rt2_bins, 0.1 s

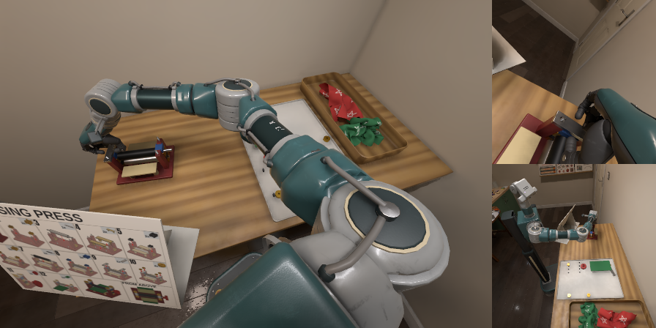R 650 108 892, 2 0 -100, 49 87 1, 18, tips 17 24 107, 17 70 108, 6 43 71, -10 41 63, -21 39 57. Base. Head -36 58. Camera 110 -43 1375, 43 -32 -85, -59 -81 0

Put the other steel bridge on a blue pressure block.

0 128 128 132 128 128 128 208 128 128 128 128 128 128 128 128 128 128 128 128 128 128 129 128 128 128 128 128
